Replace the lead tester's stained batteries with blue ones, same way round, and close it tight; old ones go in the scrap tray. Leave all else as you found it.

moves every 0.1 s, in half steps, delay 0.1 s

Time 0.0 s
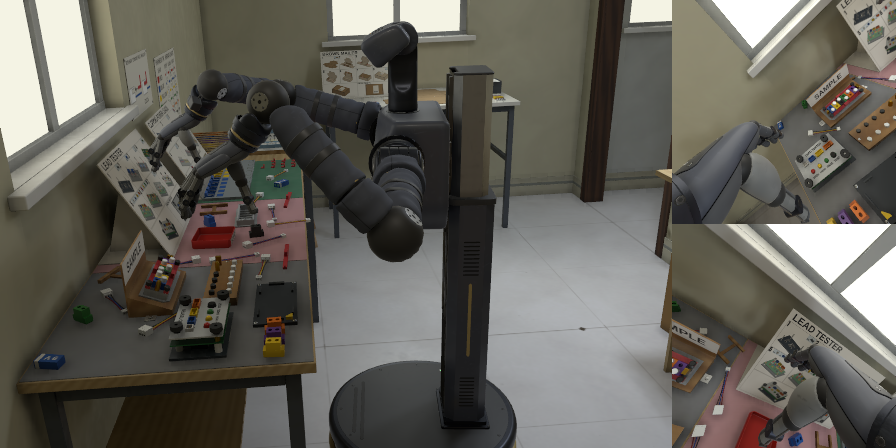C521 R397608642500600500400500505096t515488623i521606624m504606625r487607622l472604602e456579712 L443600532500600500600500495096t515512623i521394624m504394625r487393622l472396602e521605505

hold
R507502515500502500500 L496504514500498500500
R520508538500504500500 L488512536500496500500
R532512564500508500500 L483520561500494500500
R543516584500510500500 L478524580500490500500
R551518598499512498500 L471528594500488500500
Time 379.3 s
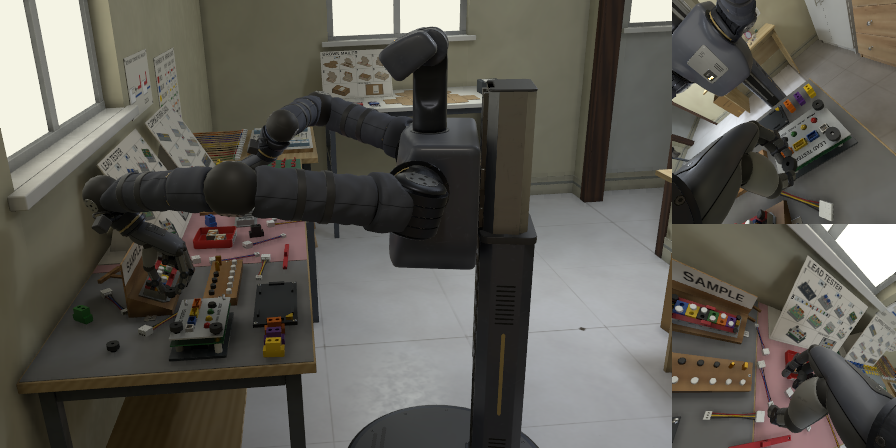C521 R441628621500600500409500541029t515516624i515578626m506543574r490540566l478539560e484585689 L412644542500600499402500481017t514468624i523435625m506438625r490457556l478459551e454584508

L513500513503390500500
L513498513501388502500
L513498513502388499500
L513500513503392500500
L512502511503404500500
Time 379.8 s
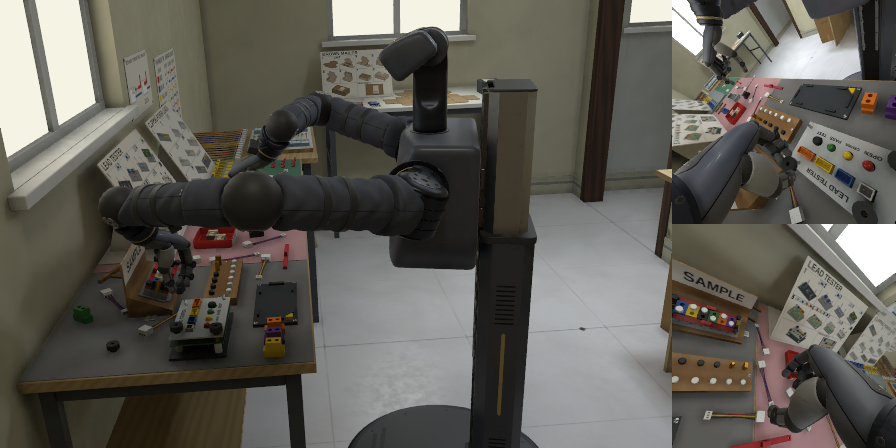C521 R441628621500600500409500541029t515516624i515578625m506543574r490540566l478539560e484585689 L415644545500600499456499410017t514468624i523435625m506438625r490457556l478459551e465582485

L509502511503418500500e549496447
L506512508503440500500e531510465
L504520505501462502500e516512479
L501516502500482500500
L501506502
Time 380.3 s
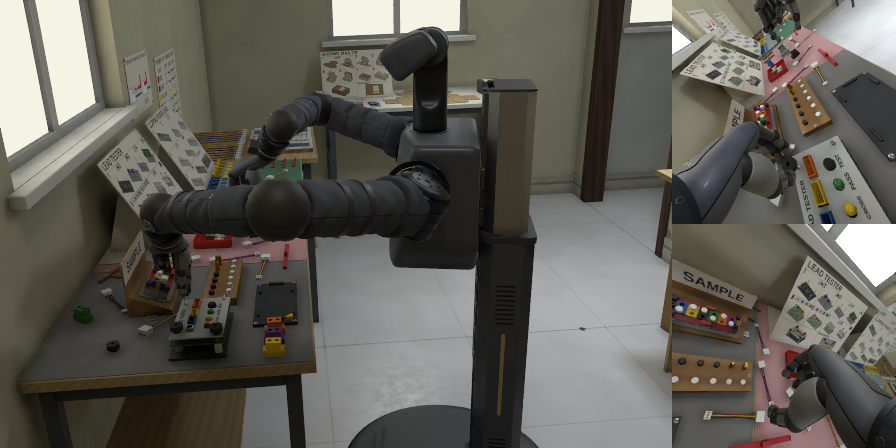C521 R441628621500600500409500541029t515516624i515578626m506543574r490540566l478539560e484585689 L417647548500600500523500403017t514468624i523435625m506438625r490457556l478459551e476581472

hold
hold
L500506500
L497512500
L497514500
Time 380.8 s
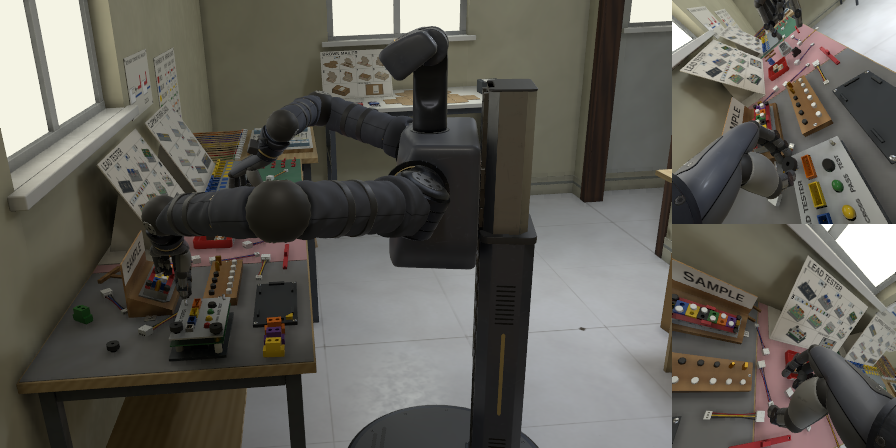C521 R441628621500600500409500541029t515516624i515578626m506543574r490540566l478539560e484585689 L417648548500600500524500403017t514468624i523435625m506438625r490457556l478459551e476582472

L500510500
L501510502
L501512502
L501514502
L500516503500506500500
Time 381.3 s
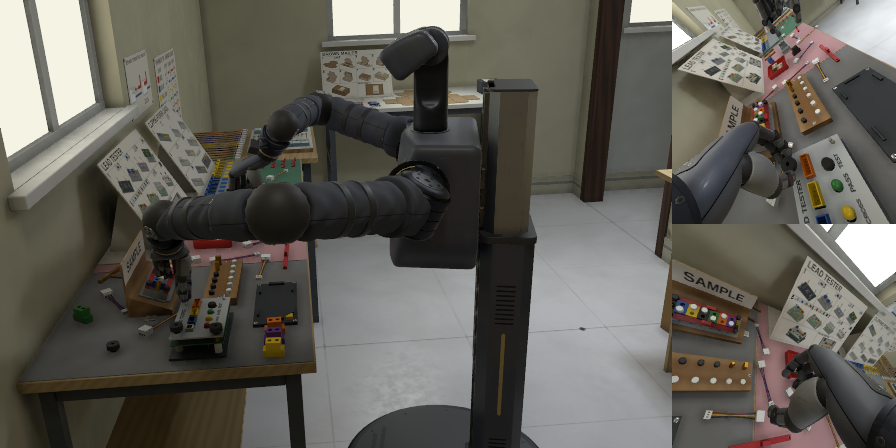C521 R441628621500600500409500541029t515516624i515578626m506543574r490540566l478539560e484584689 L416650548500600500524500403016t514468624i523436624m506439624r490457556l478459551e476582472

L500514503499542498500
L500506500499580498500m500503499
L501500502500600500500
L501500502500608500500
L503498500500612500500
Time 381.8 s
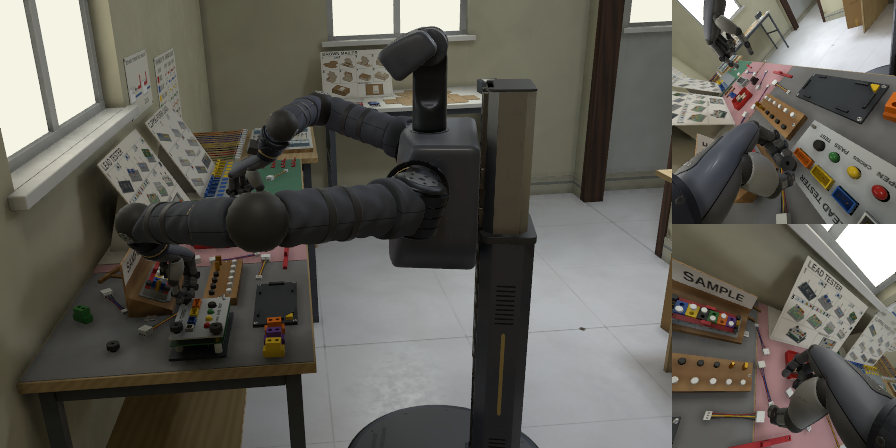C521 R441628621500600500409500541029t515516624i515578625m506543574r490540566l478539560e484585689 L416652548500600500464500407016t513468624i523436625m506438624r490457556l478459551e467588479

L503498500500612500500e447502593
L502498499499610498500
L503498497497610500500t503489497
L503500497497610500500
L502500499497610500500e484486565
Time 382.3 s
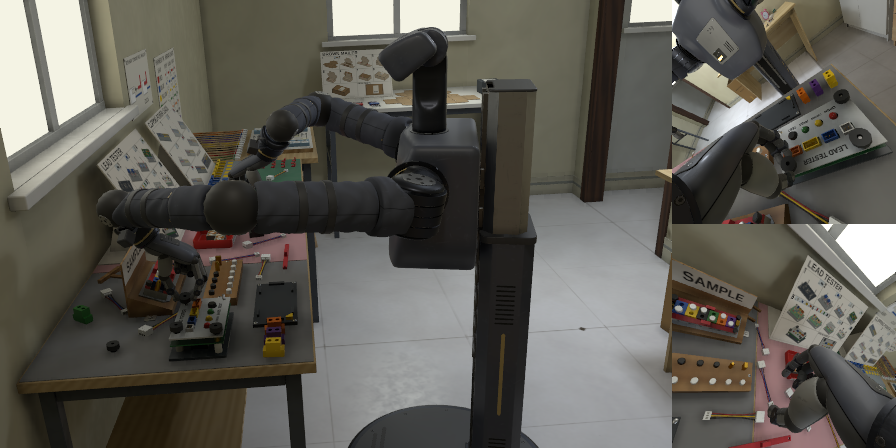C521 R441628621500600500409500541029t515516624i515578626m506543574r490540566l478539560e484585689 L416651549500600501401500485016t513468624i523436625m506439624r490457556l478459551e454590503

L503500497498610501500e492464553
L502500496498612501500
L502500496498612501500
L502500496498610501500
L501500494498610501500
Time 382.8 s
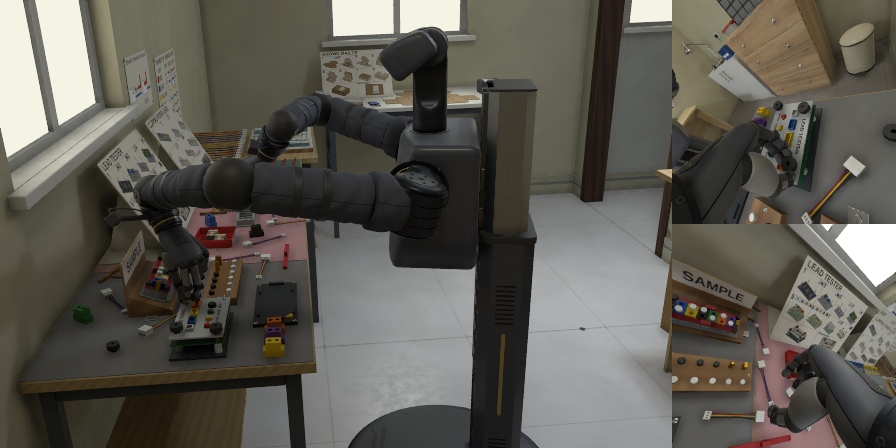C521 R441628621500600500409500541029t515516624i515578626m506543574r490540566l478539560e484585689 L417652549501600501438499578016t514469624i523436625m506439624r490457556l478459551e452584514

L499498496498610501500e515464475
L499498496498610501500
L499500496500612503500
L499500496501612502500
L499498496501610502500
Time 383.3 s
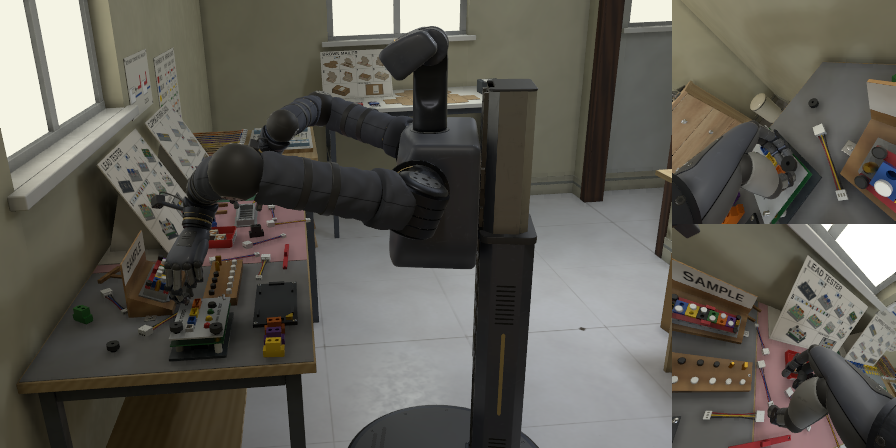C521 R441628621500600500409500541029t515516624i515578626m506543574r490540566l478539560e484585689 L417652549501600500537500593016t514469624i523436625m506439624r490457556l478459551e456576506

L499498498501610502500t503488497m500502500
L499500498501612502500
L499500498503612503500
L500498500504610502500
L498498501503602500500
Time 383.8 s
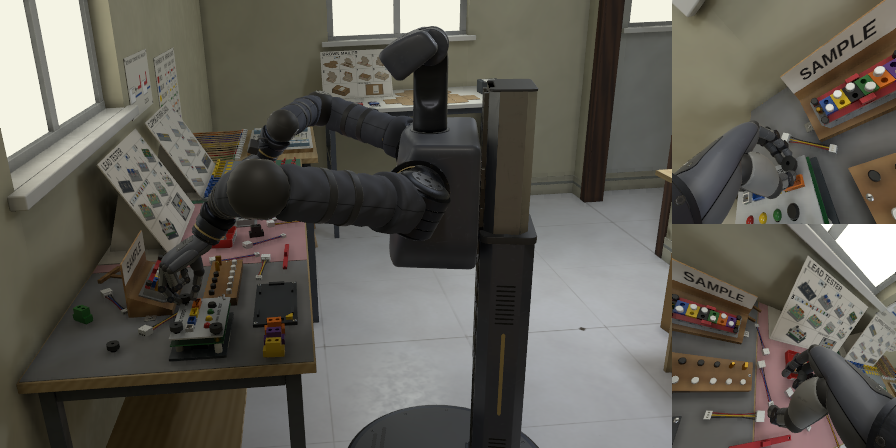C521 R441628621500600500409500541029t515516624i515578626m506543574r490540566l478539560e484585689 L417652548501600499597499526016t515468624i523436625m506439625r490457556l478459551e468577483

L498498501503592500500e545516448
L501498502504576502500
L501496502503544503500
hold
L500498503503502500500
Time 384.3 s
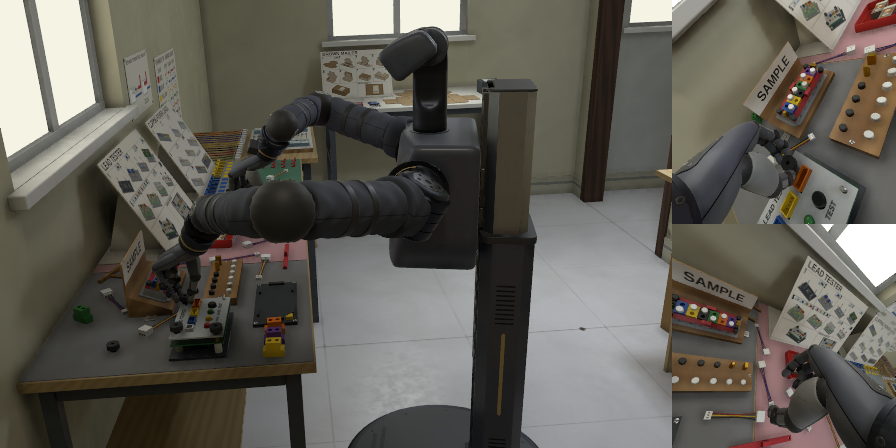C521 R441628621500600500409500541029t515516624i515578626m506543574r490540566l478539560e484585689 L416652548500600499588499453016t515468624i523435625m506439625r490457556l478459551e478581470

hold
hold
Lt501493498i500505499m500502499
Lt500498500i500501500m500501500
L501498502498498501500t500501500i500499500m500499500e499510498
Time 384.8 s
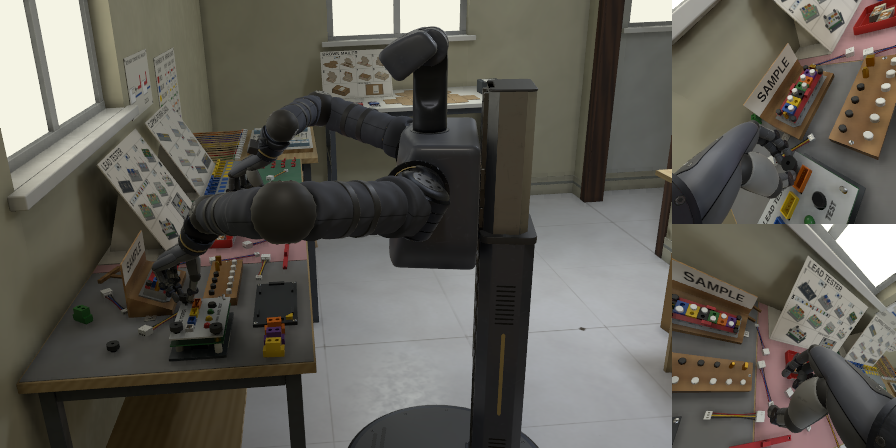C521 R441628621500600500409500541029t515516624i515578626m506543574r490540566l478539560e484585689 L416652548500600501588500453016t515468624i524435625m506439625r490457556l478459551e478581470

L501498502498490501500t500502500i500497500m500497500e496518498
L500500500499458498500t501503500i500496500m500496500e484528505
L499498498499424498500t501503500i500496500m500496500e466526525
L500496500500402500500t500504500i500499500m500496500r500501501l500501501
L500494500500392500500i500502500m500497500r500501502l500501502
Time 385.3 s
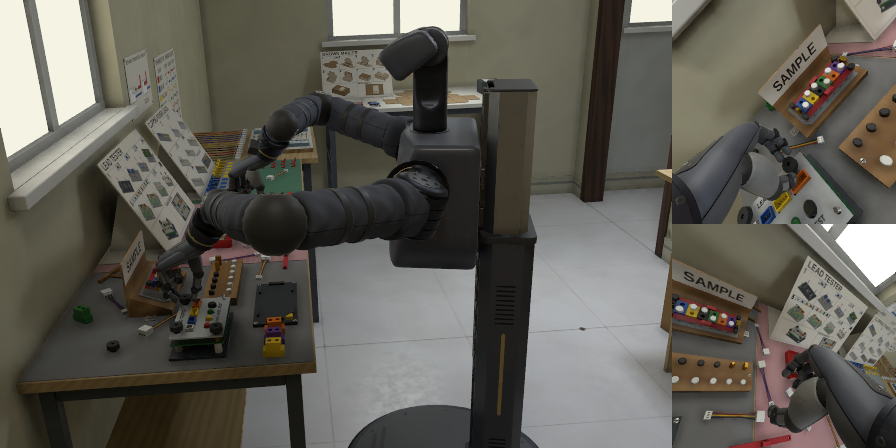C521 R441628621500600500409500541029t515516624i515578626m506543574r490540566l478539560e484585689 L416651548501600500600499491025t515472625i524431625m506434625r490457556l478459551e475586472

L500496500498390501500t500502500i500502500r500500504l500501503
L500500500497388500500r500501503e441476595
L500500500497388500500r500502506l501501505
L500498500497388500500i500499500r500501505e458480594
L501500502499390498500r500501505l500500503e468472591
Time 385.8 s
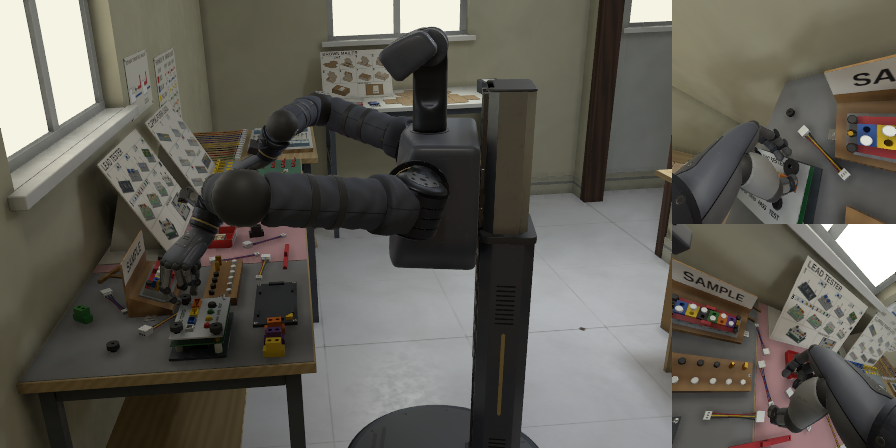C521 R441628621500600500409500541029t515516624i515578626m506543574r490540566l478539560e484585689 L417651548500600501558499581028t515475625i524432625m506432625r490460562l478460556e460583493

L498498501497390500500r500500502l500500502e477472586
L500498500497390500500r500500502e483486571
L500498500499390498500l501500501e487498554
L500500500500390500500l501500501
L499500498500390500500
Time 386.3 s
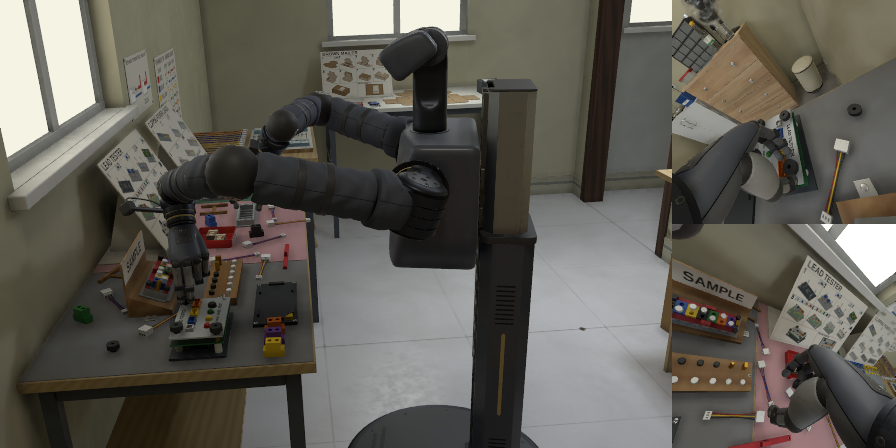C521 R441628621500600500409500541029t515516624i515578625m506543574r490540566l478539560e484585689 L416651549500600500459500591028t515475625i524431625m506432625r490460566l478461559e454578513

L500500497500390500500
L502500499500392500500e497520487
L500500500500392500500
L500500500500390500500
L500500497501390502500
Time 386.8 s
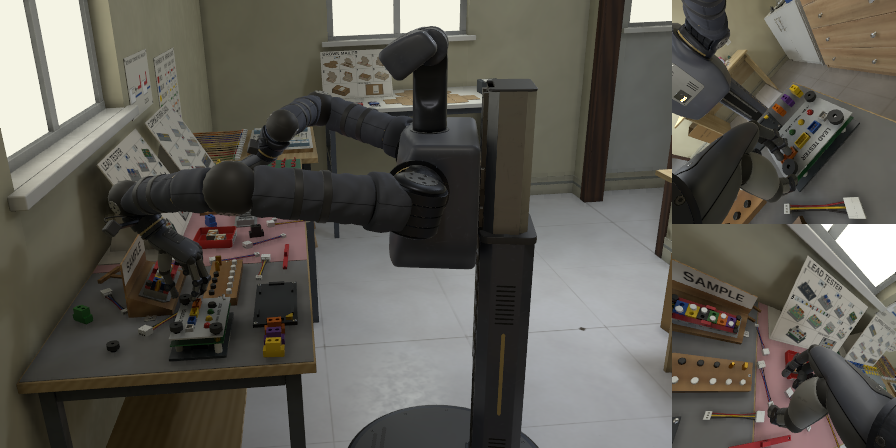C521 R441628621500600500409500541029t515516624i515578625m506543574r490540566l478539560e484584689 L416651549500600499401500510028t515475625i524431625m506432625r490460566l479461559e452585512

L500500497501390502500
L502500499501390502500
L500498500501392502500
L502498499501392502500
L502500499501390502500t500497500m500502500
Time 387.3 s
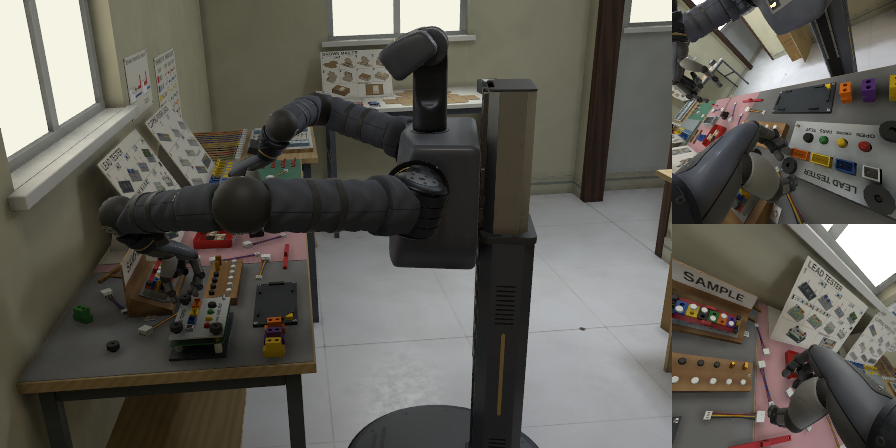C521 R441628621500600500409500541029t515516624i515578626m506543574r490540566l478539560e484585689 L416651548500600499441499419028t515475625i524431625m506432625r490460566l479461559e460585491

L503502500501390502500t500494500i500504501m500505500e563476425
L503504500501392502500m500505500
L503502503503424503500t500495500i500505500m500505500
Lt500498499i500502499m500502499
Lt501494498i499503499m500503499r500500498l500500499
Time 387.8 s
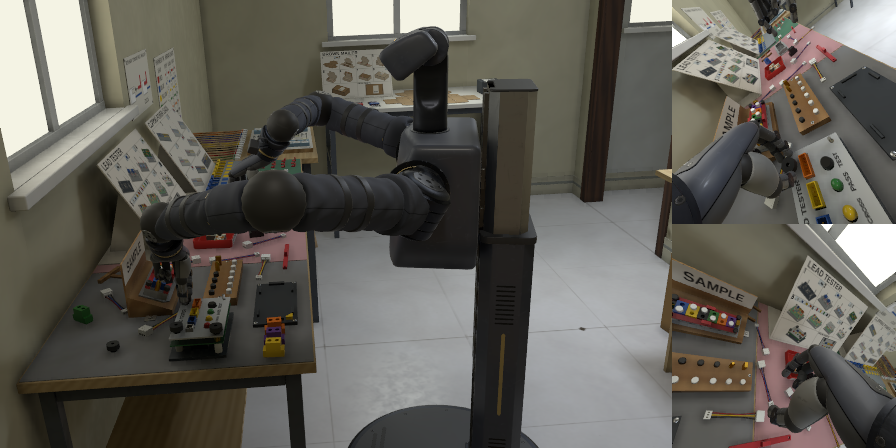C521 R441628621500600500409500541029t515516624i515578625m506543574r490540566l478539560e484585689 L416651549501600500523500403019t514470625i524435626m506436626r490460566l479461559e474579475

L502500499t502489497i499504499m500504498r500500497l500500497e504512492
L502500499t502488497i499505499m500504498e501514494
L502504499500502500500i499506498m500505498r500500497l501499497e497514497
L501504502500532500500i499507498r500500497e484530505
L501504502498572501500l501499498
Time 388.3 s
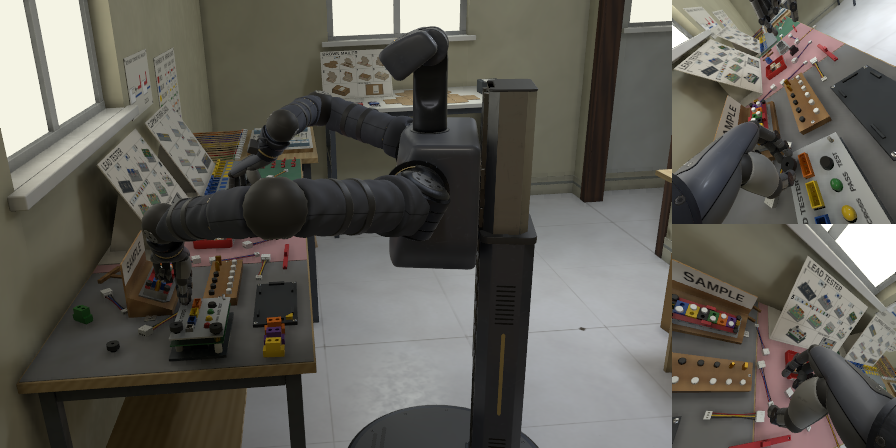C521 R441628621500600500409500541029t515516624i515578626m506543574r490540566l478539560e484584689 L416651548500600500519500402017t515468624i524436625m506437625r490460562l479460556e475581473

L500504500499596498500r500500497l500500498
L500502500499606498500
L503502500500610500500r500499497l500500498
L503500500500612500500
L502500499499612498500e450500597
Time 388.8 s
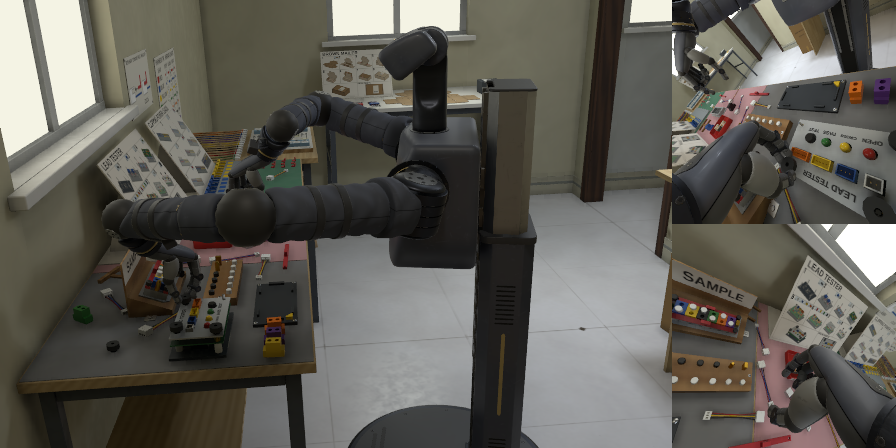C521 R441628621500600500409500541029t515516624i515578625m506543574r490540566l478539560e484584689 L416651548499600500433500426017t515468624i524436625m506437625r490459558l479460553e462589487

L503500497499612498500t501489497i499505499r500499498l500499498
L504500499497612500500
L503500497497612500500e482492566
L503500497497610500500i500504499r500499499
L503500497497610500500e497462544
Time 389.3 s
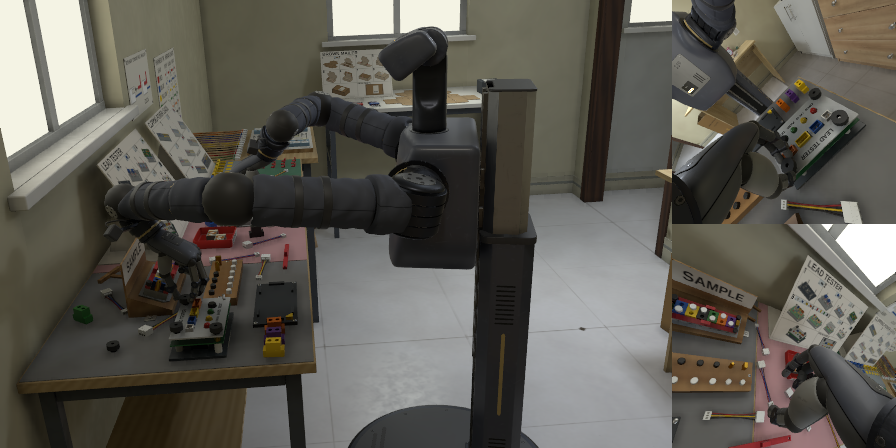C521 R441628621500600500409500541029t515516624i515578626m506543574r490540566l478539560e484585689 L416651549500600501402500522017t514469624i523437625m506438625r490458556l478459551e452589509

L502500496498610501500
L502500496498610501500e508462506
L502500496498612501500
L501500494498612501500
L501500494500610500500
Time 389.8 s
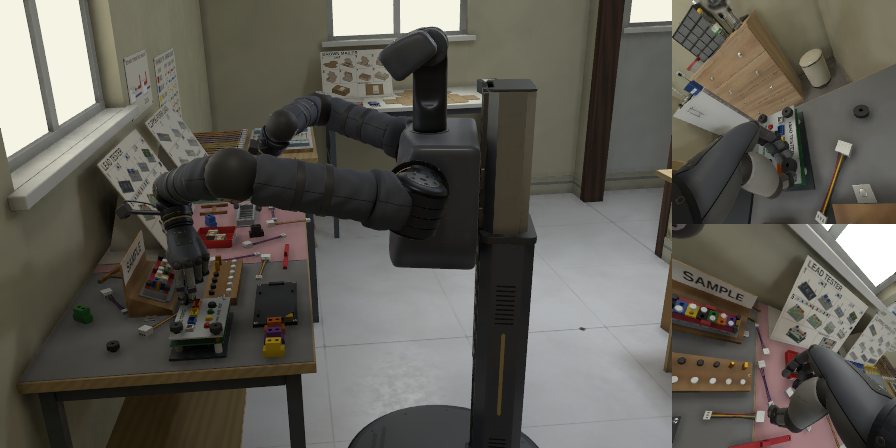C521 R441628621500600500409500541029t515516624i515578626m506543574r490540566l478539560e484585689 L416651549500600501470499595017t515469625i524437625m506438625r490457556l478459551e453579514

L499500496500610500500
L499500496498610501500
L500500497498612501500m500502499
L500500497501612502500
L500500497501610502500
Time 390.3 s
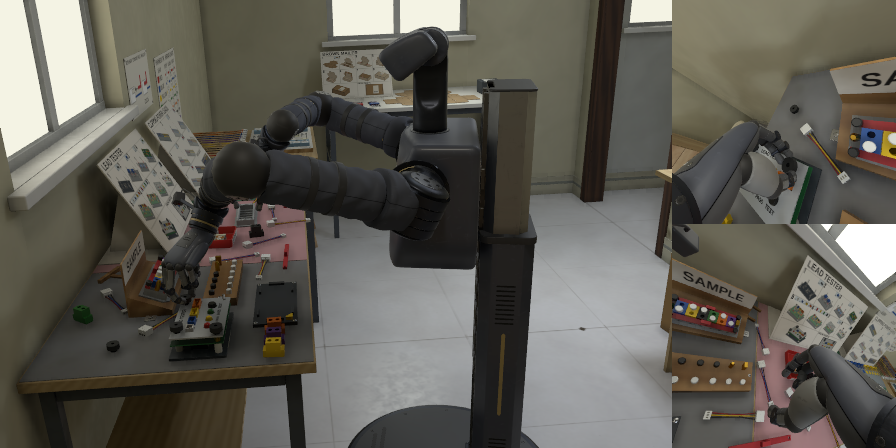C521 R441628621500600500409500541029t515516624i515578626m506543574r490540566l478539560e484585689 L417652549501600500567500574017t515469625i524437625m506438625r490457556l478459551e459574500

L500500497501610502500
L499500498503612500500e560534399
L499500498501606502500t500487496
L500500497501596502500
L500500500503584500500
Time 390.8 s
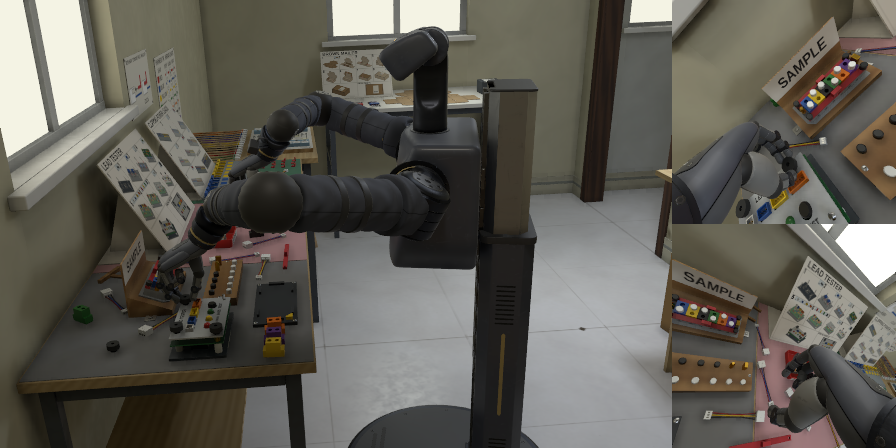C521 R441628621500600500409500541029t515516624i515578626m506543574r490540566l478539560e484585689 L417652548501600499599499483017t516468624i524436626m506437625r490457556l478459551e473579476

L497500500503554500500
Lt499489497i499506498m500504499
hold
hold
Lt499491497i499504499m500503499
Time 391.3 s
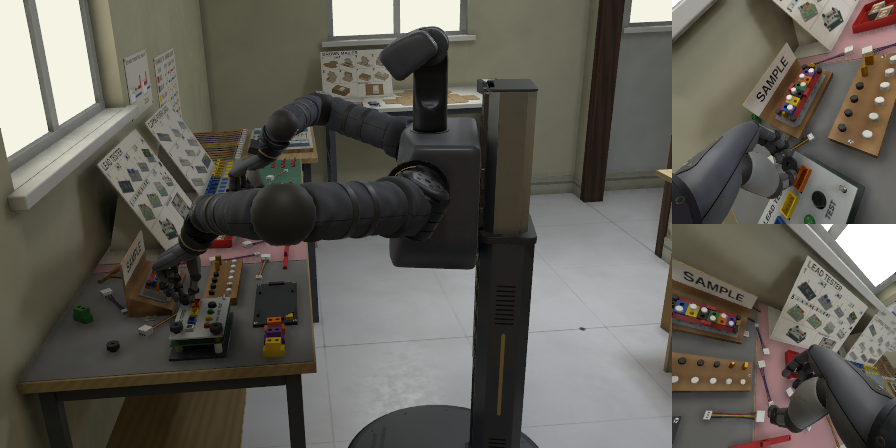C521 R441628621500600500409500541029t515516624i515578625m506543574r490540566l478539560e484585689 L417652548501600499588499453017t516468624i524436625m506438625r490457556l478459551e478582470

L500500500501498502500t500496499i500501500m500501500
Lt500501500i500499500m500499500
L500500500500492500500t500502500i500498500m500498500
L500498500502460499500t500503500i500497500m500496500e486516509
L501496502500426500500t500504500i500496500m500496500e471524518
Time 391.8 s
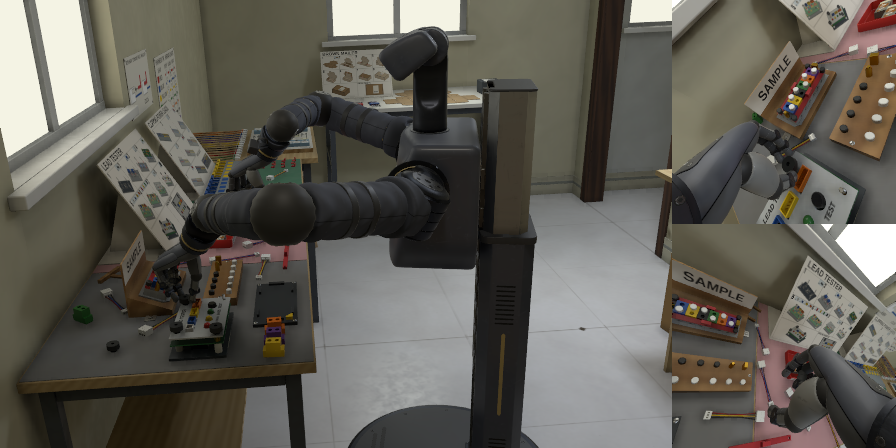C521 R441628621500600500409500541029t515516624i515578625m506543574r490540566l478539560e484585689 L416652548500600499591499459021t516470624i525434625m506436625r490457556l478459551e478582470

L500496503500406500500t500503500
L500496503500396500500t500502500i499499500r500500503l500501504
L498496501498390501500t499501500m500499500r500501504l500501503
L498498501498388501500t499501500r500502507l501502506e441478595
L500500503498390501500r500501504l500501503
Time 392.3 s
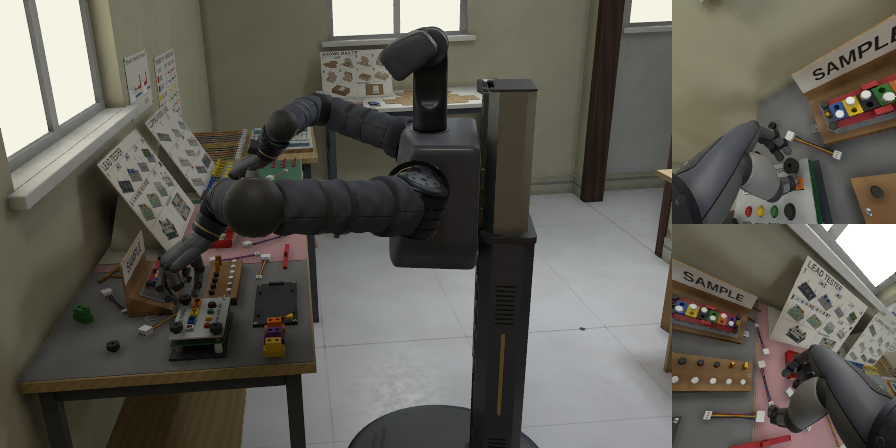C521 R441628621500600500409500541029t515516624i515578625m506543574r490540566l478539560e484585689 L416651548500600501587499549027t516474624i524431625m506432625r490458559l478460554e466584483

L501498502499390498500r500500504l500500503e457490590
L501500502499390498500r500500502l500500502e467480589
L500500500499388498500r500501503l501501502e477472586
L500498500499388498500r500500502l501500502e483484571
L500496500499390498500r500500502
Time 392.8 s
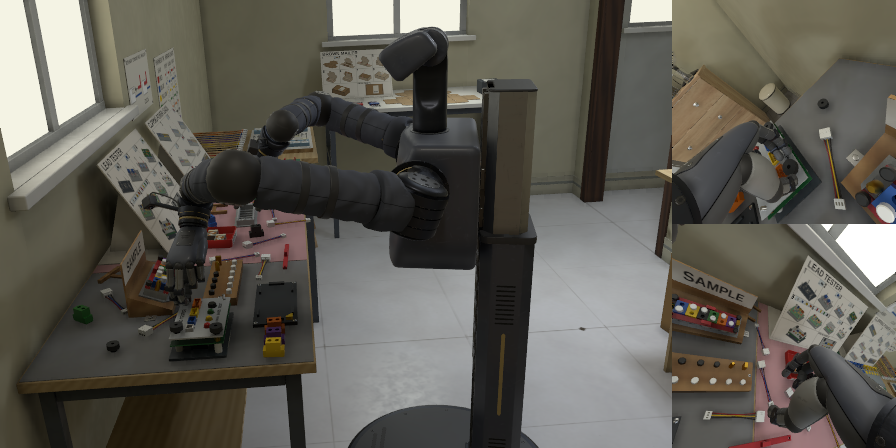C521 R441628621500600500409500541029t515516624i515578626m506543574r490540566l478539560e484585689 L416651548500600500512500599028t515474624i524431625m506432625r490459564l478461558e455579507

L500500500500390500500l500500501
L500502500500390500500
L500500500500392500500e494524505
L500498500500392500500
L500500500500392500500
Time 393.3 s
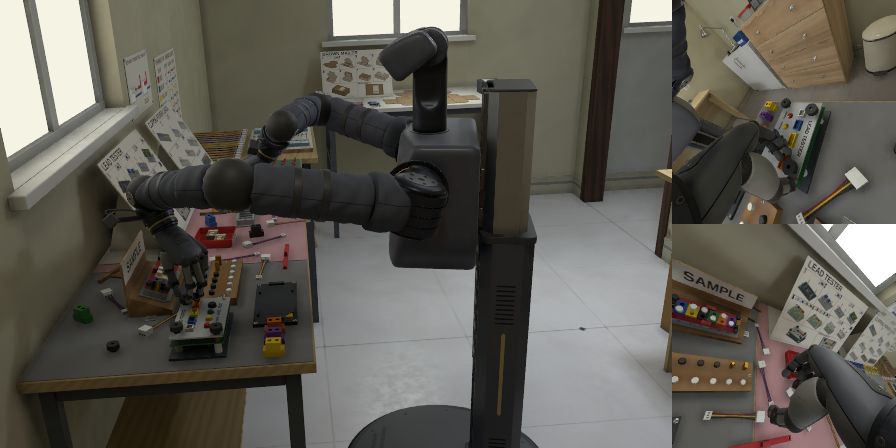C521 R441628621500600500409500541029t515516624i515578626m506543574r490540566l478539560e484585689 L416651549500600500414500551028t515474624i524431625m506432625r490459566l479461560e452584515

L500500497500390500500
L500500497501390502500
L500500497501390502500
L502500499501390502500
L500498500501390502500
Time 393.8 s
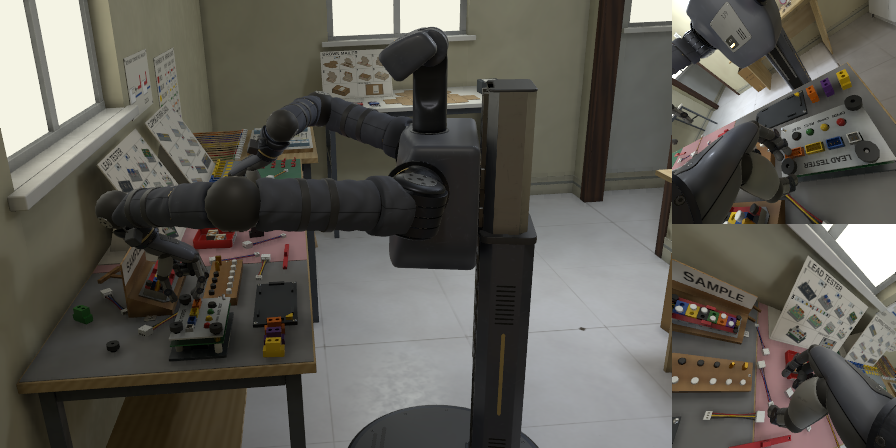C521 R441628621500600500409500541029t515516624i515578626m506543574r490540566l478539560e484585689 L416651548500600499412500452028t515474624i524431625m506432625r490459566l479461560e455588501

L500500500501390502500
L502500499501390502500t500499500i500501500m501501500
L503502500501392502500t500495500i500505500m501505500e561474427
L503502500501394502500i500505500m500505500
L503502500503420503500t500495500i500505500m500505500
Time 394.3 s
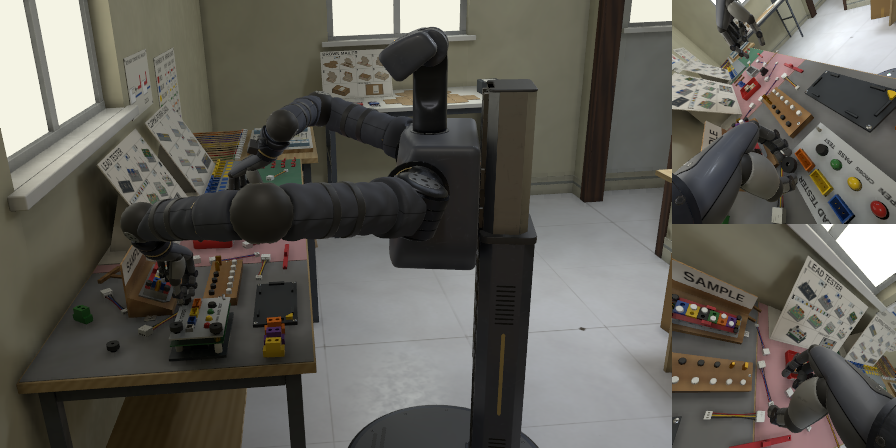C521 R441628621500600500409500541029t515516624i515578625m506543574r490540566l478539560e484585689 L416651548501600499497499400023t515472624i524434626m507434625r490459566l479461560e469584478

L501500502503464503500t500499500i500501500m500501500
Lt500496498i500502499m500503498r500500499l500500499e503504495
L502502499498502501500t501491497i499504498m499505497r500500497l501500497e502514493
L502500499498526501500t501490497m499505498
L502500499500564500500i499505499r500500497l501499497
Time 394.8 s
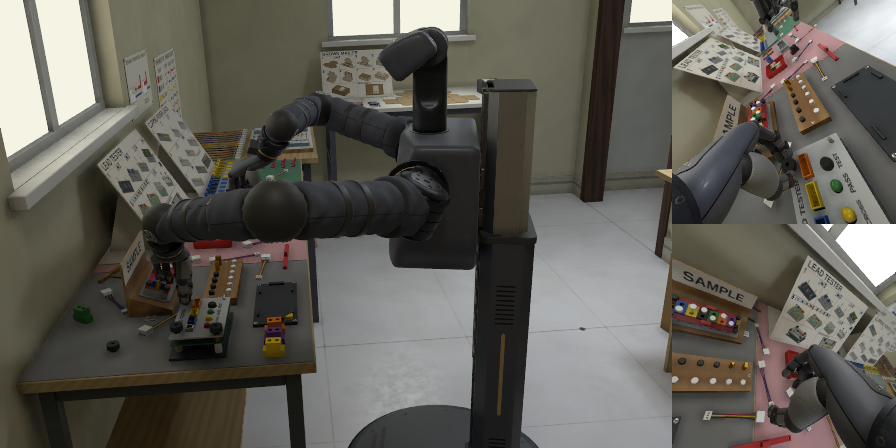C521 R441629621500600500409500541029t515516624i515578625m506543574r490540566l478539560e484585689 L416652548500600500520500402018t515469624i524436625m506436625r490459564l479461558e475582473

L500500500500592500500m500506498r500500497l501500497
L500500500500606500500t500492498
L500500500500610500500t499493498m500505498r499500497l500500498
L502500499500610500500t499494499i499504499r499500497l500500498
L503500500500610500500t499493498l500500498e449500593
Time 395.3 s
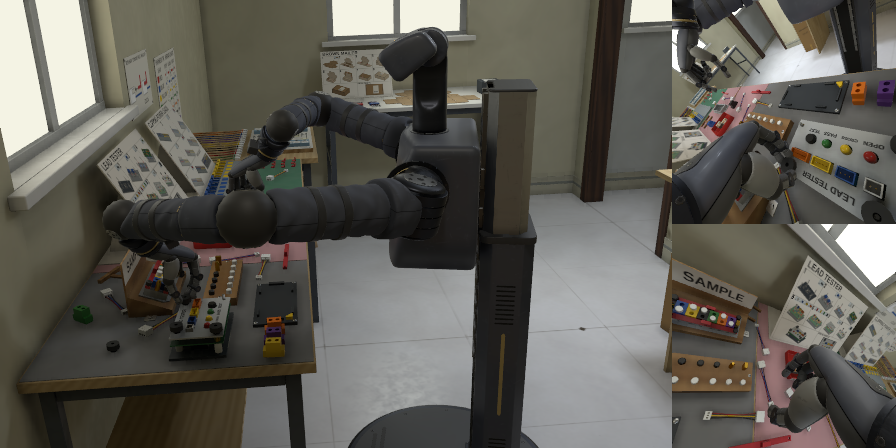C521 R441628621500600500409500541029t515516624i515578625m506543574r490540566l478539560e484585689 L416652548500600500436500424017t516468624i524437625m506436625r490460560l479461554e462589486

L501500502499612498500t499495499i500503499m501504499r500499497l500499498
L501500502497612500500t500493498
L503500500498610501500t500492498e479490569
L502500499498610501500t500490497i499503499m500504499r500499499l500499499
L502500499497610500500e496470545
